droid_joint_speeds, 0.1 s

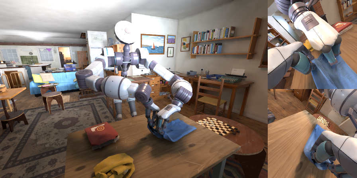R joints 97 28 -85 79 100 -69 -60, 749 -16 870, 4 -15 -99, -26 95 -15, 0, tips 16 55 150, 26 68 154, 6 68 155. L joints 82 26 -59 72 89 -60 -46, 840 13 871, 4 -13 -99, -26 96 -14, 0, tips 25 -52 151, 32 -72 155, 7 -67 153. Torso joints 472. Base. Camera 1388 -336 1308, -92 30 -27, 31 95 -2

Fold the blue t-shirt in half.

[0.14, -0.13, -0.05, 0.12, -0.16, -0.09, 0.33, 1.00, 0.000, 0.000, 0.000, 0.000, 0.000, 0.000, 0.000, 0.000, 0.000, -0.05, 0.20, 0.14, 0.23, 0.12, -0.04, -0.01, 1.00, 0.000, 0.000, 0.000, 0.000, 0.000, 0.000, 0.000, 0.000, 0.000, 0.000, 0.000, 0.000, 0.00]
